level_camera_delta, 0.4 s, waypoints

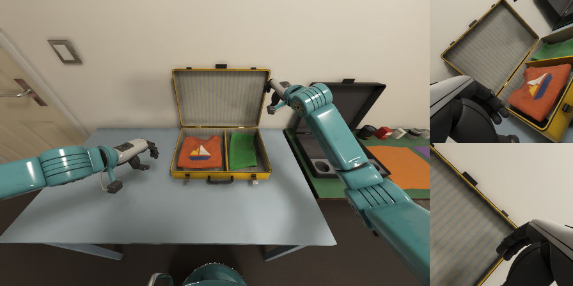R 215 292 536, -6 82 57, -9 -57 81, 57, tips 15 10 124, 22 83 126, 4 82 125. L -225 402 303, 10 97 24, -39 26 -89, 28, tips 15 -25 124, 21 -68 125, 4 -69 125. Base. Head 1 46. Camera 579, 0 72 70, 100 0 0

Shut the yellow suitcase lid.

R470440520507502501499t500500500i500500500m500500500 L501500500500500500501t500500500i500500500 B500500500 E500501
